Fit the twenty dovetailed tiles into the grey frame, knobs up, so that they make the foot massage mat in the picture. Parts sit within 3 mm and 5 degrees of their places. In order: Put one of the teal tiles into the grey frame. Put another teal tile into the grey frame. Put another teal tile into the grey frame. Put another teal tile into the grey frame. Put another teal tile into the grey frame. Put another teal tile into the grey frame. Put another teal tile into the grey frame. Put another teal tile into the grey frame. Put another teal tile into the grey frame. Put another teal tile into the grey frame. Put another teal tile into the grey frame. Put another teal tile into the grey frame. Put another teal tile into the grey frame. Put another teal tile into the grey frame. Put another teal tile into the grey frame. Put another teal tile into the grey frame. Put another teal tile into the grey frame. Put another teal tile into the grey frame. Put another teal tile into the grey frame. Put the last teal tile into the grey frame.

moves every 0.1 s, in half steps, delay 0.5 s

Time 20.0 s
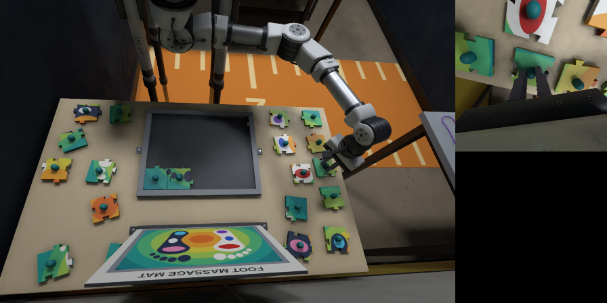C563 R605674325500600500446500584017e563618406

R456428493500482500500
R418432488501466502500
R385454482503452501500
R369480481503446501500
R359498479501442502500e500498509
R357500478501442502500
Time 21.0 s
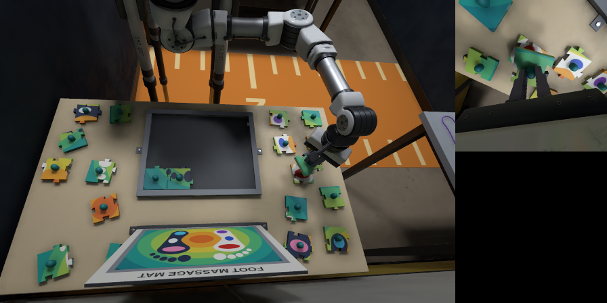C563 R577660320501600500417501556017e563610410

R357502478500442500500
R357500478500442500500e490484436
R357500478501442502500
R361504478501442502500
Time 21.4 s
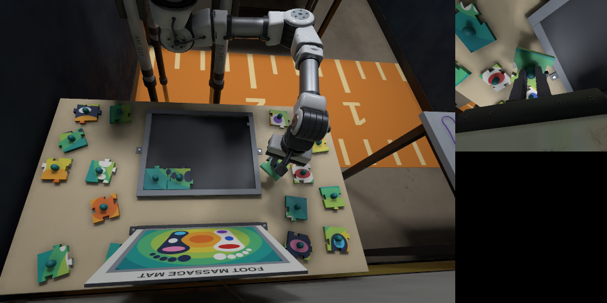C563 R548660316500600500402500518017e563607406

R379518483500450500500
R403534486500460500500
R439542490498474501500
R468538494499486503500
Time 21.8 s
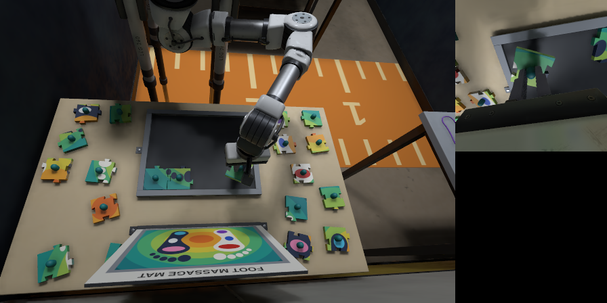C563 R519660312500600500403500478017e560603393

R488524499
R497508499500498500500
R500500500
hold
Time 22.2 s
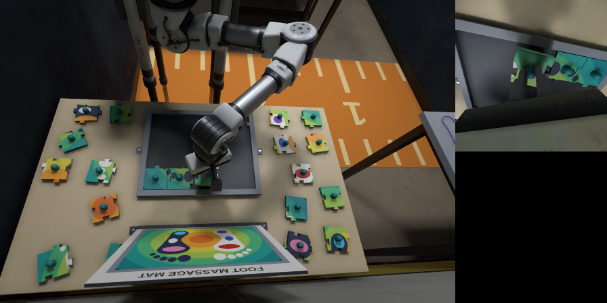C563 R499666309501600500413501451017e556601379

hold
R503502501499500498500
R503504501
R503510501499500498500
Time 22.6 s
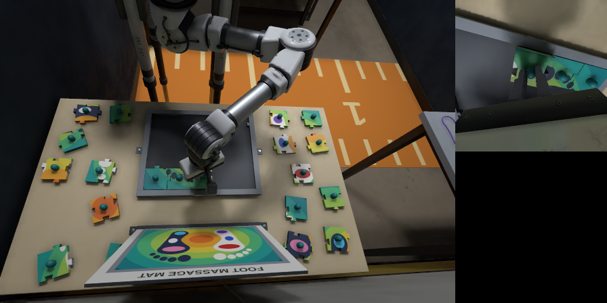C563 R497669309500600500414500449017e556603378

R502516499
R500514500
hold
hold
hold
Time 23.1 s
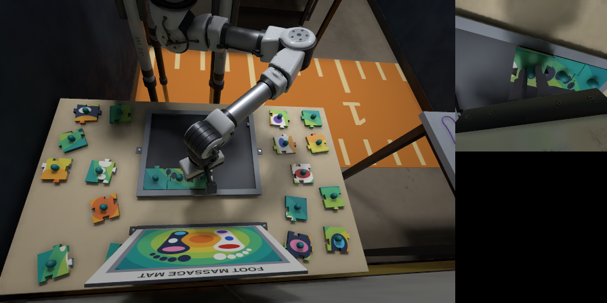C563 R498670309501600499414500449017e556603378

R499506498
R499512498500500500510
R500510500500500500509
R500504500
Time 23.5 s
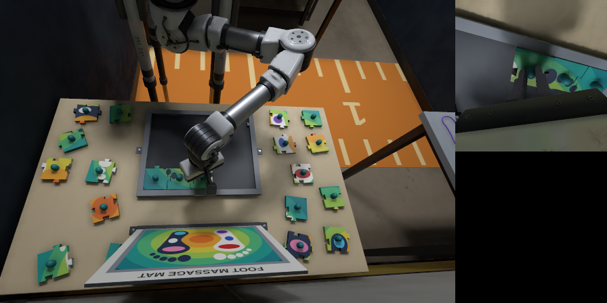C563 R498672309501600499414501449017e556604378

hold
hold
hold
R500496500500500500510
R498478501
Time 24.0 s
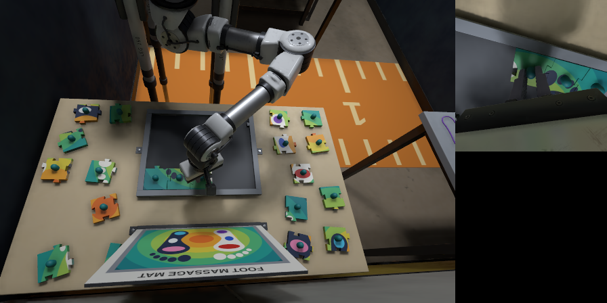C563 R498673309501600499414501449017e556604378

R487456500500504500500
R452448502500512500500e484480472
R414454503500520500500
R385472502501526502500
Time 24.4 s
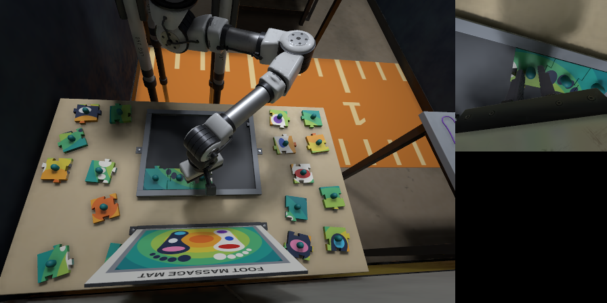C563 R497673309501600499414501449026e556604378

R372488504501530502500
R366498505502532499500
R366500505500532500500
R365500503501530502500
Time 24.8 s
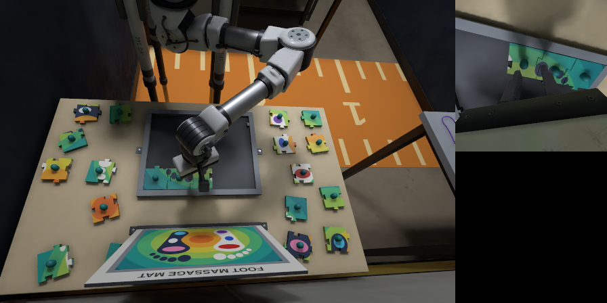C563 R489664309501600499411500455036e554600373

R368502504501530502500e416506410
R368502504501532502500e407510413
R370502505500532500500e402508422
R386504504500526500500
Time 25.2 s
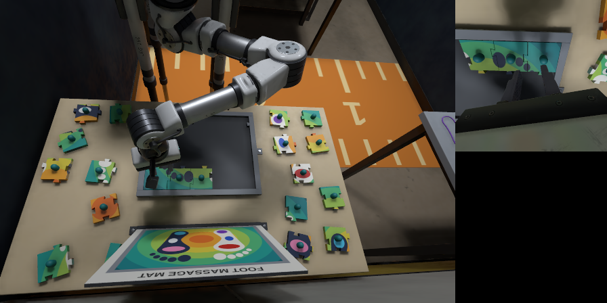C563 R462663310501600499403501475036e541598354

R405510503501522502500
R436516501499516503500
R460518500499510503500
R480512501
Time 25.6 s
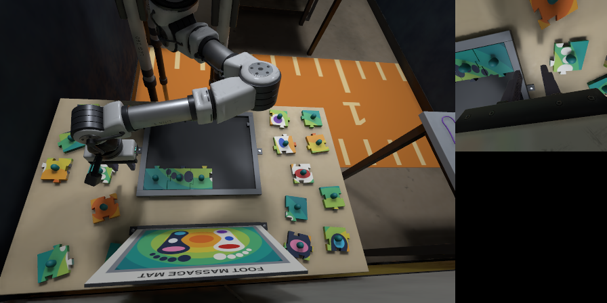C563 R435663311501600500400501497036e522599336

hold
R500500500500500500500
R502500499
hold
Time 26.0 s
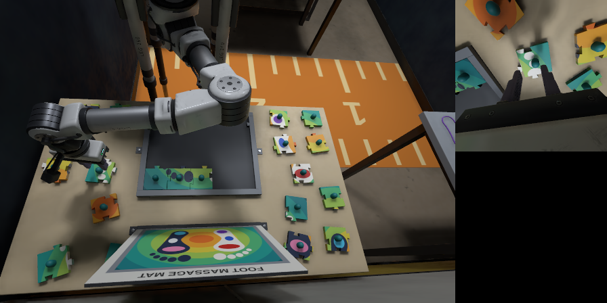C563 R421666312500600500400500509036e510601329

hold
R500522500
R500544500500500500491
R501546502
R500530500
R500514500
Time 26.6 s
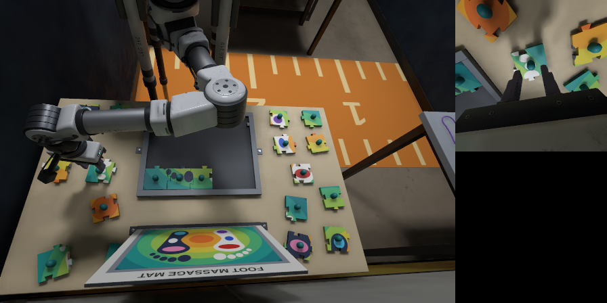C563 R420666312500600500400500510036e509601328

hold
hold
R500500500500500500473
hold
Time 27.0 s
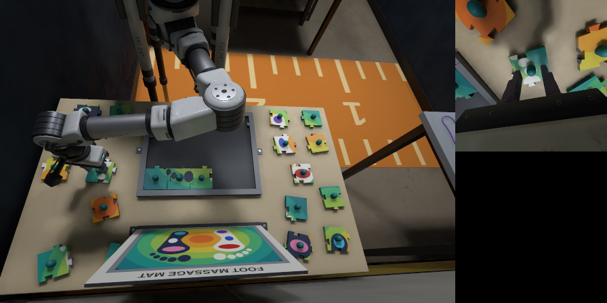C563 R420674312500600500400500510027e509605328

hold
hold
hold
hold
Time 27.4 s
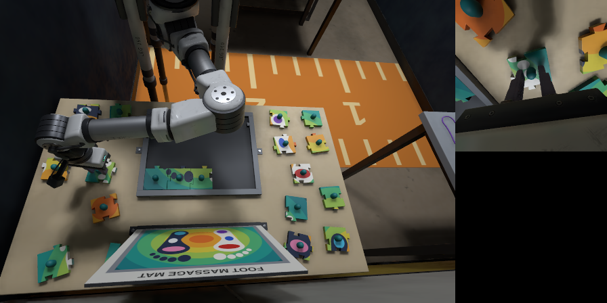C563 R420675312500600500400500510020e509605328

R503474501500498500500
R512446501500494500500
R547428499500476500500
R585432500500458500500
R620456498500442500500
R636482499502432499500e608488580
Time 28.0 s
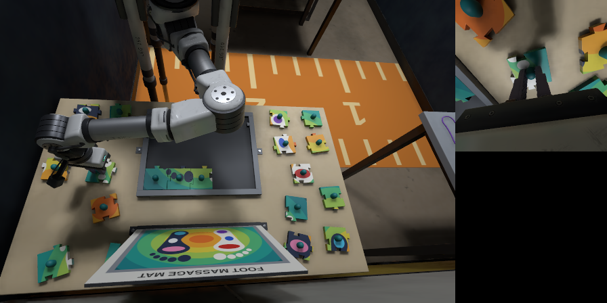C563 R420675312500600500400500510017e509604328

R644498497502428499500
R644500497502428499500
R644500497501428497500
R643500499501428497500
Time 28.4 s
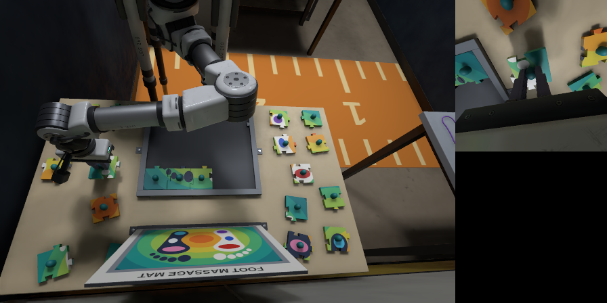C563 R431661312500600499401499489017e522596337

R644500497500428500500
R644500497500428500500
R644500497500428500500e542500596
R640504497502430499500
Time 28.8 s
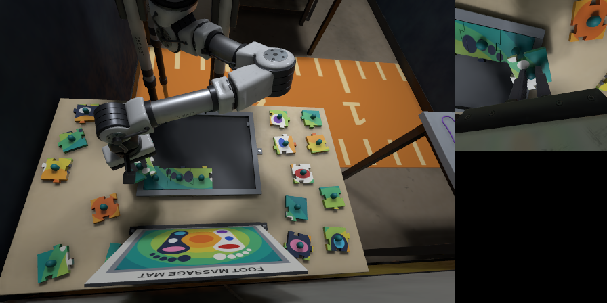C563 R460660311499600500418499443017e543595357

R623518499502438499500
R600534499501450497500
R563542500499468498500
R531538500499484498500
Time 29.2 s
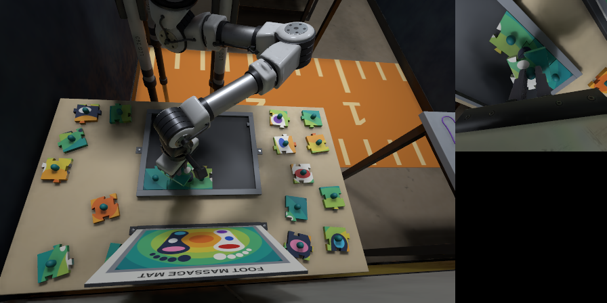C563 R490660310499600500457500410017e554594378

R511524499
hold
hold
hold
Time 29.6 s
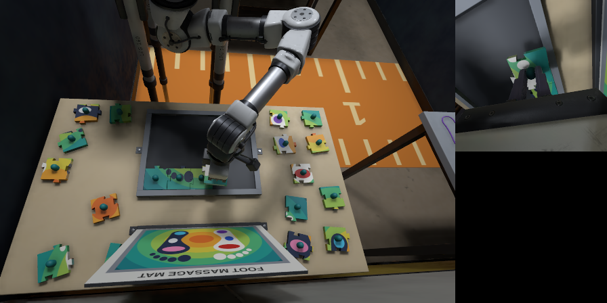C563 R513665310500600500496500400017e558596389

R500502500
R500506500
R500512500
R500516500
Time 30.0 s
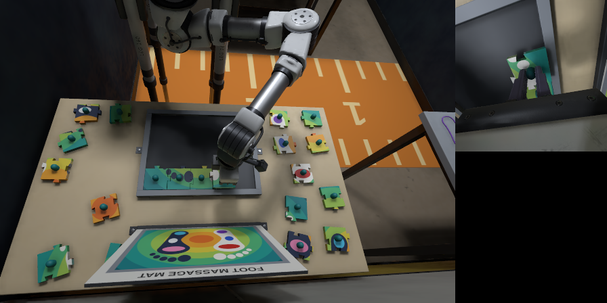C563 R515669310500600500500500400017e558597389

R500514500
hold
hold
hold
R500506500
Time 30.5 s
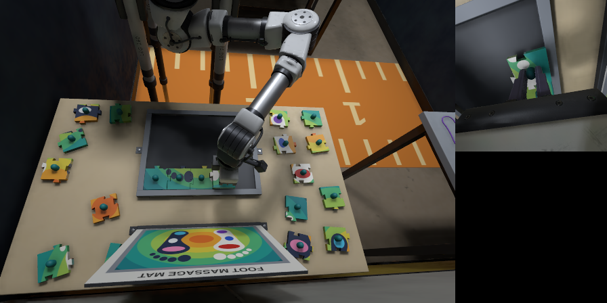C563 R515671310500600500500500400017e558598389

R499512498500500500510
hold
R500504500
hold
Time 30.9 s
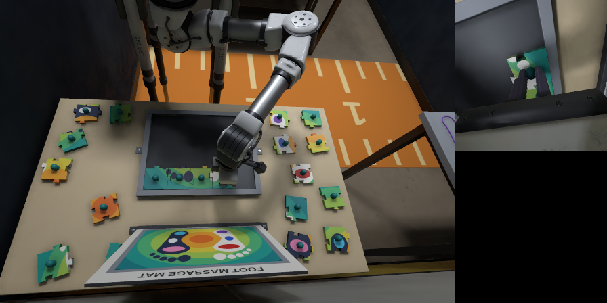C563 R515672310500600500500500400017e558598389

R500496500500500500510
R505474497
R517452494500496500500
R548444485500486500500
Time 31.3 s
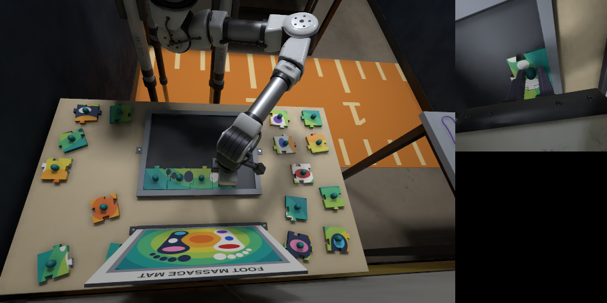C563 R515674310500600500500500400027e559599388

R580454473501474502500e501490515
R603474464501468502500e503504505
R612492459500466500500e502512495
R613500458500466500500
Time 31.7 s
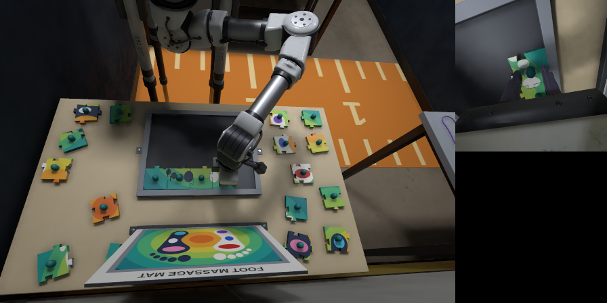C563 R517669309500600500501500400037e558597389

R614500460500464500500
R613500458499464498500
R612502459499466498500
R606506462499468498500
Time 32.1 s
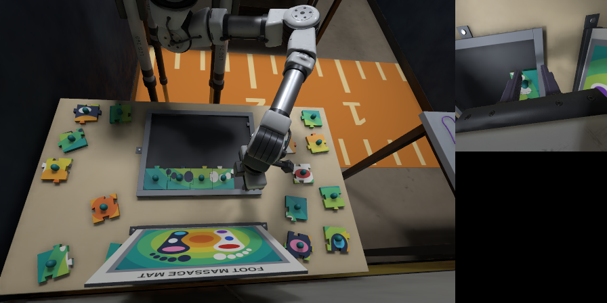C563 R535663302500600500521500402037e558597390

R595512466500470500500
R570518474501478497500
R545520482501486497500
R522514491
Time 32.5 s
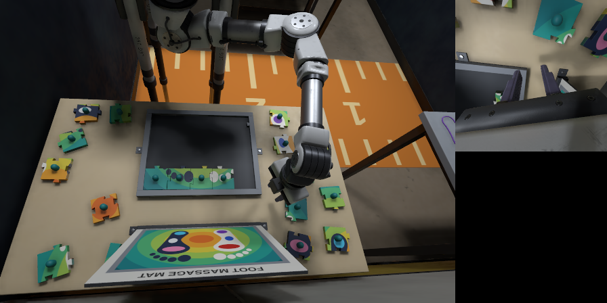C563 R558662294499600500544500410037e558599385

hold
hold
hold
R502524499
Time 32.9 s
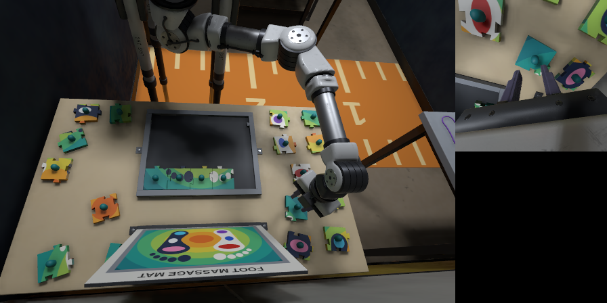C563 R573665289500600501558501419037e556603378

R502546499500500500491
R502548499
R499532498
R500514500
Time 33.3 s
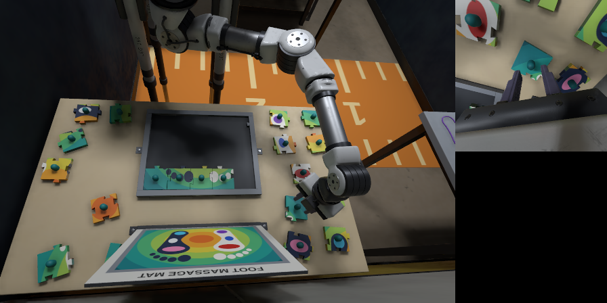C563 R574666288500600500559500419037e556603377

hold
hold
R500500500500500500473
hold
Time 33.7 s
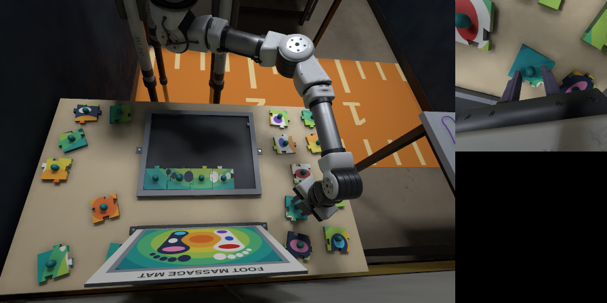C563 R575674288500600500559500419037e556607377

hold
hold
hold
hold
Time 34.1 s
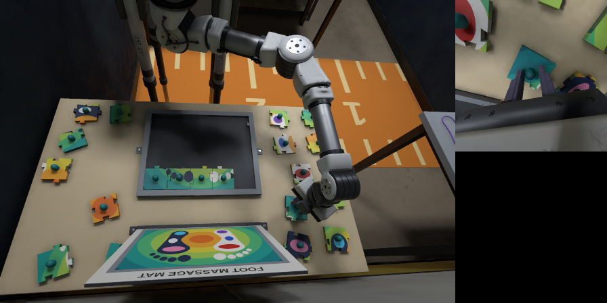C563 R575675288500600500559500419017e557608377

R498478501
R495454503500506500500
R477436512498522501500
R458436523498542501500
R433452536500564500500
R415470545500582500500
R404488549500592500500
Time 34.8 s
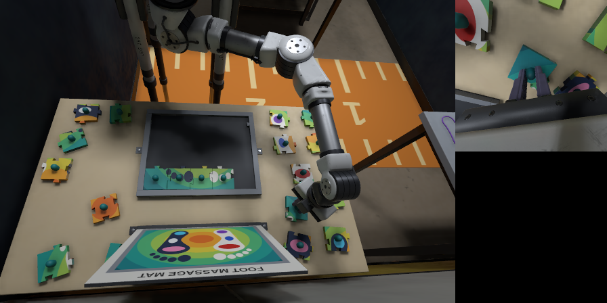C563 R574672288500600500558500419017e556605377

R403496551500596500500e513504547
R401504552501596502500e511508539
R404510550501594502500e509510536
R418522541501580502500
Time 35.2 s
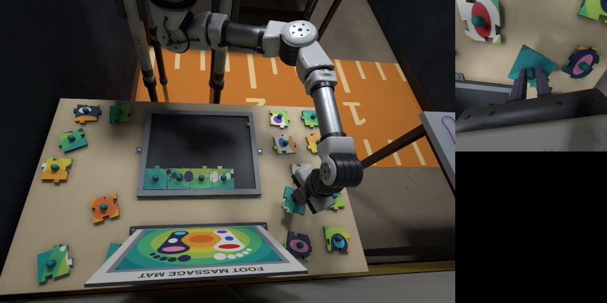C563 R564661294500600500528500404017e558599386

R436534532501562502500
R461538520501538502500
R479534511500520500500
R491520505500508500500
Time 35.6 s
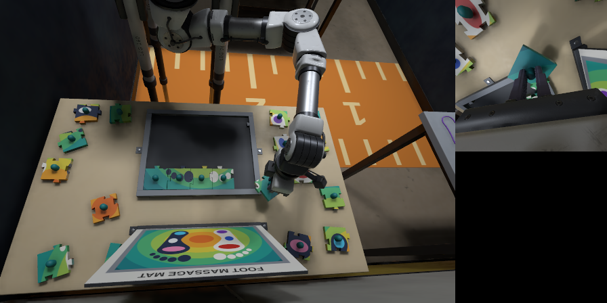C563 R545661304500600500463500407017e560599395

hold
hold
R500500500
hold
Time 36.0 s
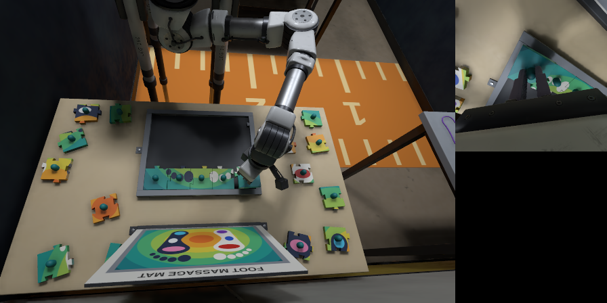C563 R534667310500600500431500428017e561603397

R500502500
R498506501
R498512501
R498516501
R500516500
hold
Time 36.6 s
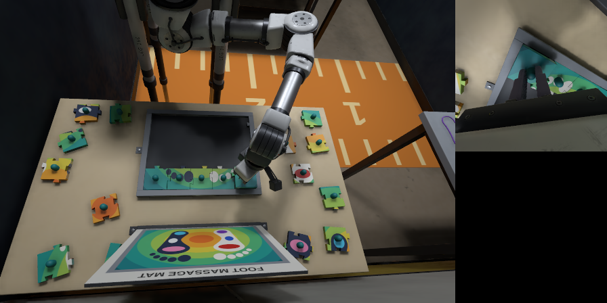C563 R533669310500600500429500430017e561603396

hold
hold
R501506502
R500512500500500500510
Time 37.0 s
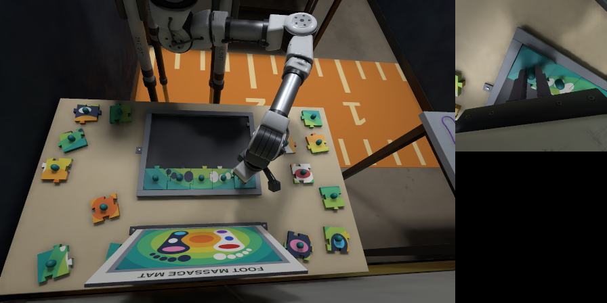C563 R532672310500600500429500429017e561605396

R500512500500500500509
hold
hold
R500496500500500500509
R495474498
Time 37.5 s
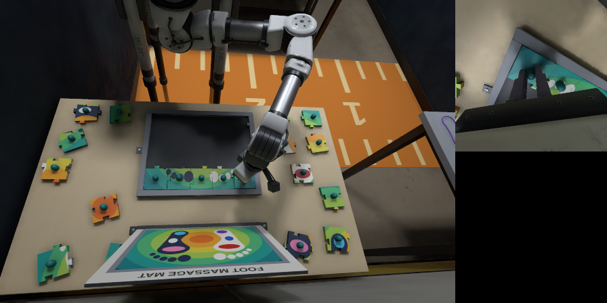C563 R533673311500600500429500430017e561605396

R483450493500498500500
R446444478500492500500
R407454462500484500500
R376474455500480500500
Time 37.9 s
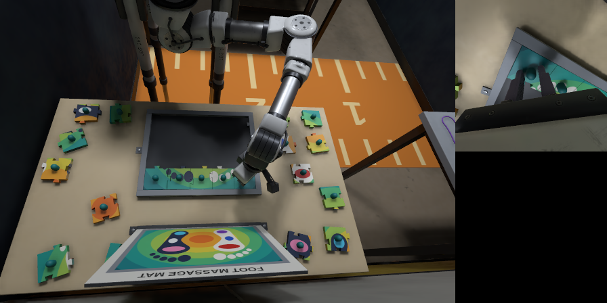C563 R533674310500600500429500430026e561606396

R365490458500478500500e467486404
R359498464500478500500e461492401
R358500467501480502500
R357500469501480502500
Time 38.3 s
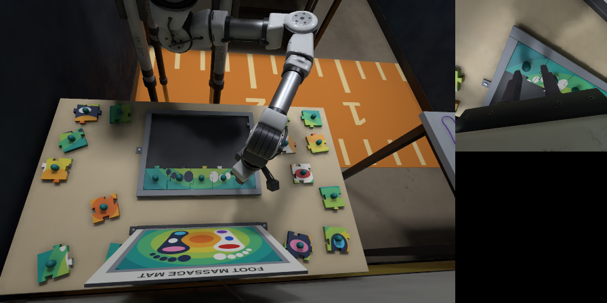C563 R526665308500600500432500427036e559600390

R359500468500478500500
R359500468500478500500
R358500467500478500500
R359500461500480500500
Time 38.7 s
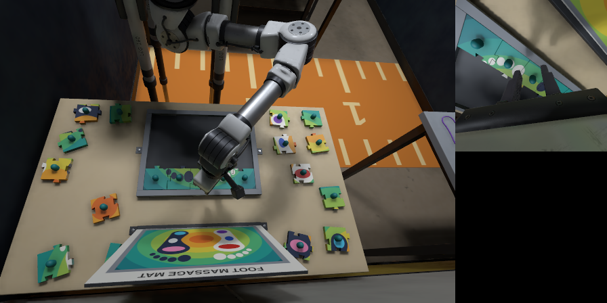C563 R498663300501600500444500417036e551597370

R363500455500480500500e399506410
R366500447498478501500e393512417
R368502439498478501500
R375502426498478501500
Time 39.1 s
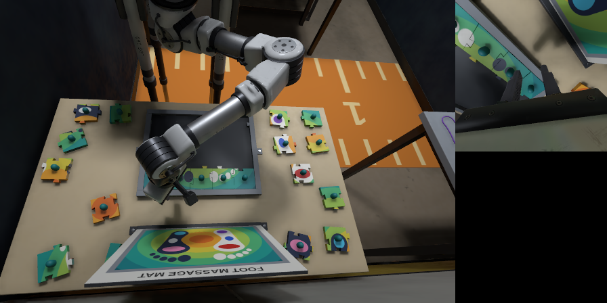C563 R469663293500600501457501410036e536594349

R383502415500478500500
R393502404500480500500
R403502397498480501500
R423506396498482501500
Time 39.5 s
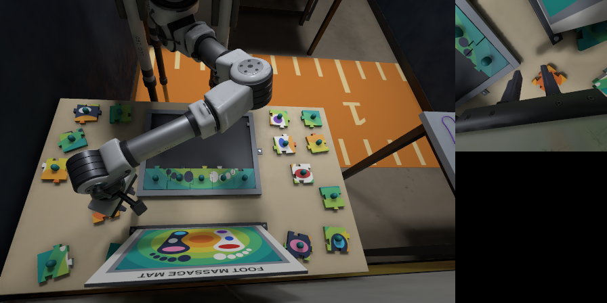C563 R441663284500600500471500404036e513596332

R441510405498486501500
R464518429498490501500
R478522453
R495516476497498499500
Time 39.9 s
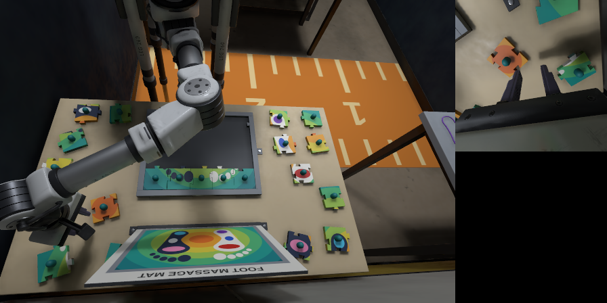C563 R418663267500600501485501401036e485601322

hold
hold
hold
hold
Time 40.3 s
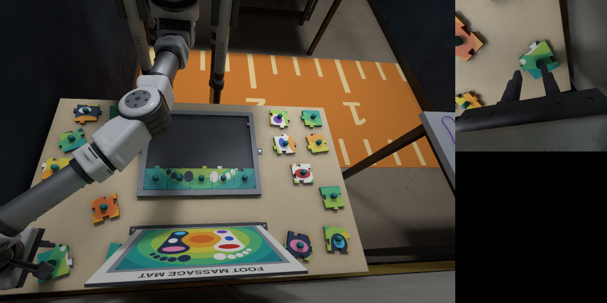C563 R406665250500600501495501400036e462608320

R501500497
R501504497
R501522497
R502540499500500500491
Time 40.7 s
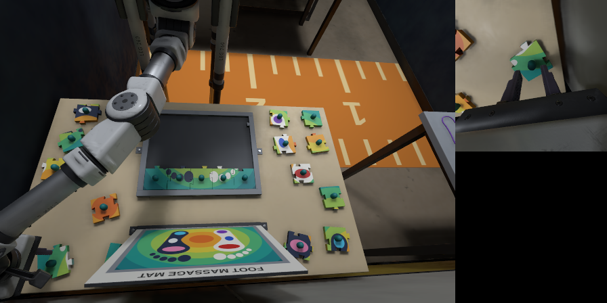C563 R406666248500600500495500400036e461608320

R500542500
R500530500
hold
hold
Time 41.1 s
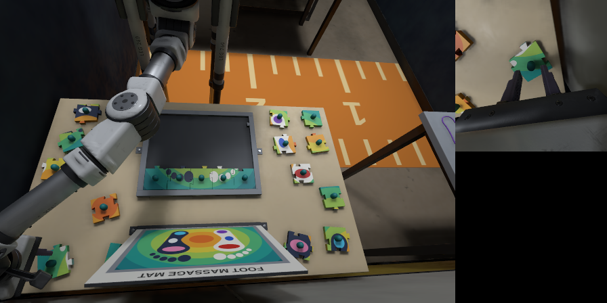C563 R406668248500600500495500400036e460609320

R500500500
R500500500500500500473
hold
hold
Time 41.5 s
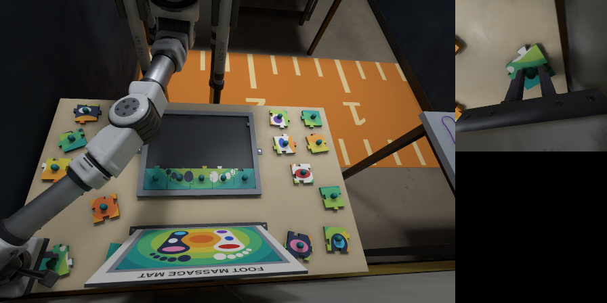C563 R406674248500600500495500400027e461612320

hold
hold
hold
R503474501500502500500
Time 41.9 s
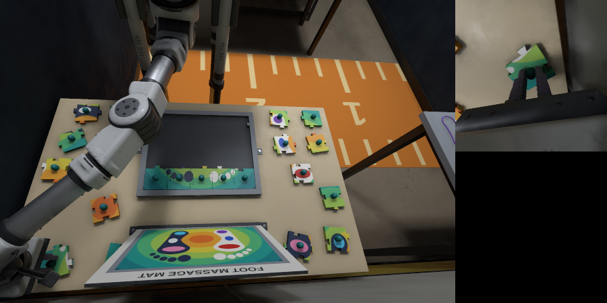C563 R406674248500600500495500400017e461612320

R507448505500510500500
R520432521498534501500
R536440540500558500500
R554458553500582500500
R566476563501600502500
R574490570501608502500
R578496575501610502500
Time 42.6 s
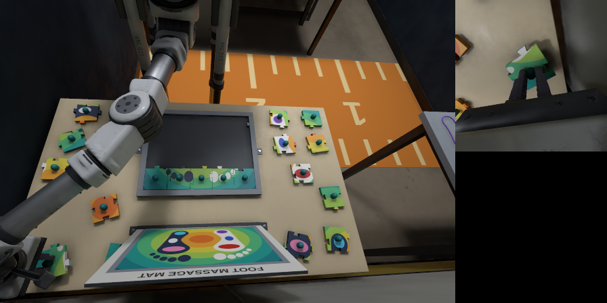C563 R407666250500600500485500401017e465607320

R583498575502610499500
R587500575502610499500
R592500577500610500500
R596500579501610502500
